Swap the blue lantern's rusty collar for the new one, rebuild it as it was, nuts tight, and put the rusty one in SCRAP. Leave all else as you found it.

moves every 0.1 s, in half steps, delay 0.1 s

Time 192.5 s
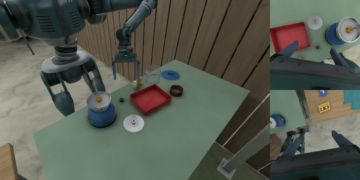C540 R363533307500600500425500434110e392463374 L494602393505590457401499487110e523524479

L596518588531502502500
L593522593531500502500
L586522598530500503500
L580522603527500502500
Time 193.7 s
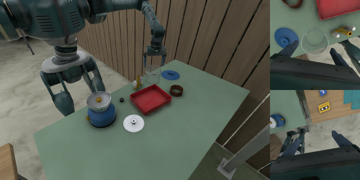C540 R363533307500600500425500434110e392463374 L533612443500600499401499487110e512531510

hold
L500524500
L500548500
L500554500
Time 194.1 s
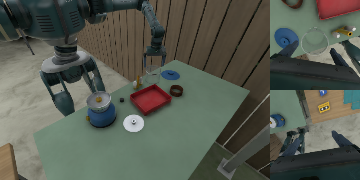C540 R363532307500600500425500434110e392463374 L533614443500600499401500487110e512531509

L502544499
L500526500
L500508500500500500489
hold
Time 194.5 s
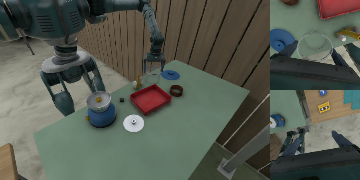C540 R363533307500600500425500434110e392463374 L533623443500600500401500487110e514532506

hold
hold
L500496500
L500484500500500500494
L499466498
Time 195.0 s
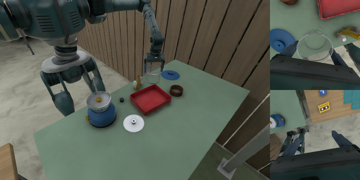C540 R363532307500600500425500434110e392463374 L533623443500600500401500487104e514532506

L494430492
L486396485
L476378471
L463378461
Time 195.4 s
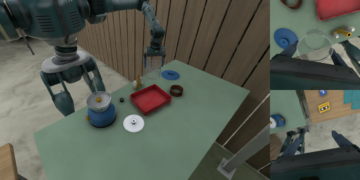C540 R363532307500600500425500434110e392463374 L532613442500600500401500487104e512531510

L452386446500502500500
L442392436
L436400428
L431406425
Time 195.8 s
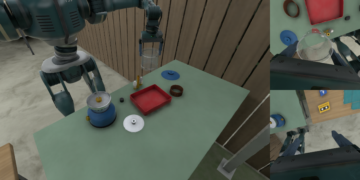C540 R363532307500600500425500434110e392463374 L522585431500600499401500488104e514527506

L427416420
L425422417e522446406
L422428413e512438393
L421432412e502438390
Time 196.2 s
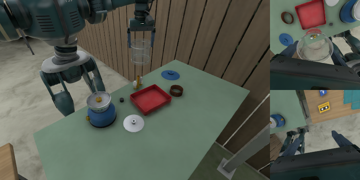C540 R363533307500600500425500434110e393463374 L507566414500600500401500488104e520517488

L419438409e493442385
L415444407e482446383
L413450405e471452382
L412454403e461456382
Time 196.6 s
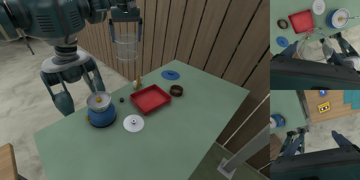C540 R363532307500600500425499434110e393463374 L492554398500600500401500488104e519505464

L411464402e450462385
L411476402e442470386
L413494405e438486391
L422512413e441498405
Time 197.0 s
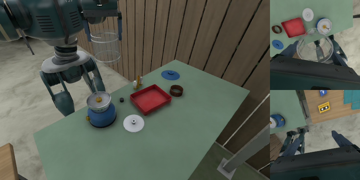C540 R363533307500600500425500434110e393463375 L473546377499600500401499488104e509497439

L448528441e459508436
L476536471e483514468
L496524491
L500510497
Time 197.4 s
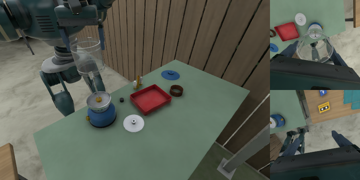C540 R363533307500600500425500434110e392463374 L458549362500600500401500488104e500497424

hold
hold
L501516502
L502538503
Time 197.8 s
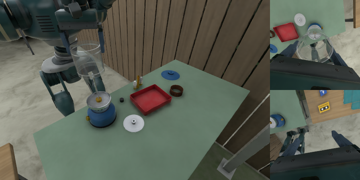C540 R363533307500600500425500434110e392463374 L458551361499600500401499488104e500498424

L502566503
L501586502e510534490
L500598500e508538487
L500598500e505542484
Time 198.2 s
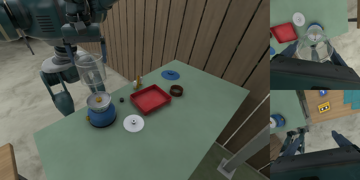C540 R363532307500600500425500434110e392463374 L459564362499600500401499488104e502504423

L500596500e502542483
L500588500e501540484
L500566500e502534489
L500542500
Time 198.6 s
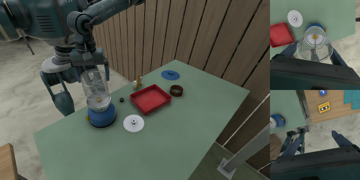C540 R363533307500600500425500434110e392463374 L459582361499600500401499488104e503512419

L500526500
L498518501
L500510500
hold
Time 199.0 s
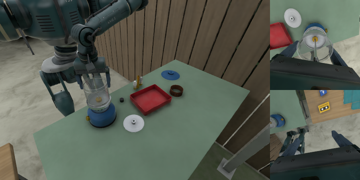C540 R363533307500600500425500434110e392463374 L458592361499600500401499488104e503516418

hold
hold
L501500502502500499510
hold
hold
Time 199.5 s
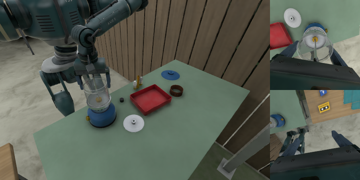C540 R363533307500600500425500434110e392463374 L459592361499600500401499488104e503517418

hold
L500486500
L500464500
L500432500
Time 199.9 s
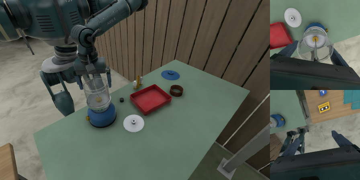C540 R363533307500600500425500434110e392463374 L459592362500600501401500488110e503516418

L499402498
L506408508500502500460e502452523
L519446526500504500460
L537492549500508500460
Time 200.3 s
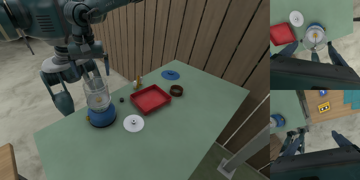C540 R363533307500600500425500434110e392463374 L459574362500600500401500488106e503508421

L556524571500512500460
L567546585500516500460e557522585
L570558590500520500460e553526593
L569562591500524500468
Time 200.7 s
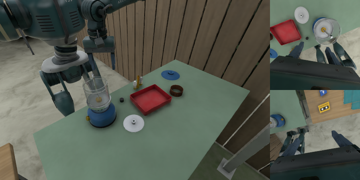C540 R363533307500600500425500434110e392463374 L470577376500600500400500497070e513509436

L569562588503524500500
L569564588503524500500
L568568587500524500500
L566568588500524500500e512534602
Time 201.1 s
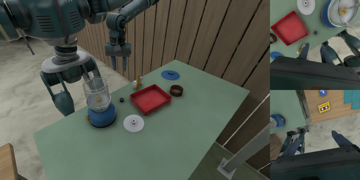C540 R363533307500600500425500434110e392463374 L484590394500600500401500514038e521517457

L566568588502524499500e503532600
L564566582502522499500e498534600
L560566580500518500500e490528590
L553556567500512500500e487520570
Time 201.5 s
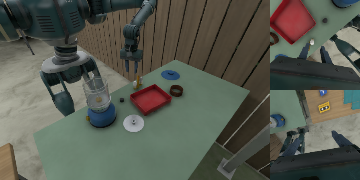C540 R363533307500600500425500434110e392464374 L498605413500600500405500531038e523525479

L536538548500508500500e489514548
L519520526e493510528
L509508508
L503502500
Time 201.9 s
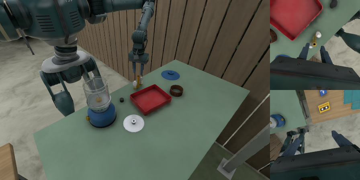C540 R363532307500600500425500434110e392463374 L506614423499600500407500537038e521528491

hold
hold
hold
L499512498499500498500
L499528498
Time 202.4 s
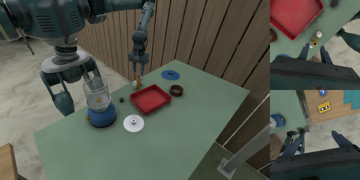C540 R363533307500600500425500434110e392463374 L507614423500600500407500537038e521529491

Re498500501 L499546498e503526488
L499554498
L500546500
L500530500500500500472
